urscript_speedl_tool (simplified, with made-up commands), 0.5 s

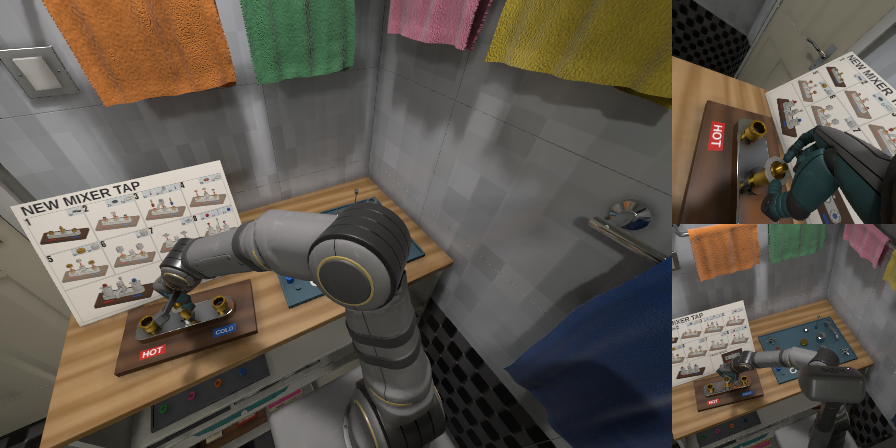R -343 534 303, -1 100 -2, -90 0 43, 16, tips 14 19 91, 14 58 92, 6 37 57. Base. Camera 624, 0 69 72, 100 0 0

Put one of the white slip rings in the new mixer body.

speedl(in_tool([0.000, 0.001, 0.006, -0.01, 0.02, 0.00]), a=5)
rq_move(215)
set_thumb([-0.002, 0.001, -0.001])
set_index([0.000, 0.000, 0.000])
set_middle([0.000, 0.000, -0.002])
set_base([0.000, 0.000, 0.000])
